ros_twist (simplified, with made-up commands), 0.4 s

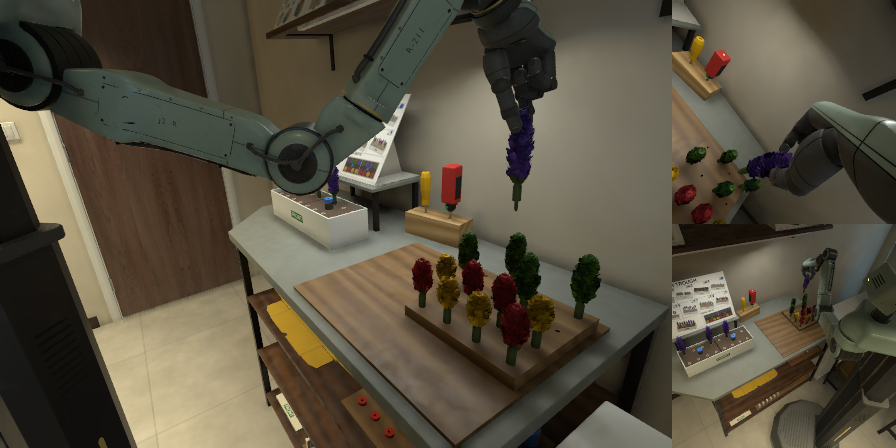R 284 -700 379, -10 -23 -97, 85 -52 4, 15, tips 20 31 148, 21 79 150, 8 53 76, -13 51 68. Base. Camera -368 -574 446, 89 27 -35, 26 -96 -8

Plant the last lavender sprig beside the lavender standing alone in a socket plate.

twist: {linear: {x: 0.192, y: 0.202, z: -0.020}, angular: {x: -0.11, y: -0.06, z: 0.07}}
gripper: {position: 0.000}
thumb: {thumb_x: 0.000, thumb_y: 0.000, thumb_z: 0.000}
index: {index_x: 0.000, index_y: 0.000, index_z: 0.000}
middle: {middle_x: 0.000, middle_y: 0.000, middle_z: 0.000}
ring: {ring_x: 0.000, ring_y: 0.000, ring_z: 0.000}
cmd_vel: {linear: {x: 0.000, y: 0.000}, angular: {z: 0.000}}
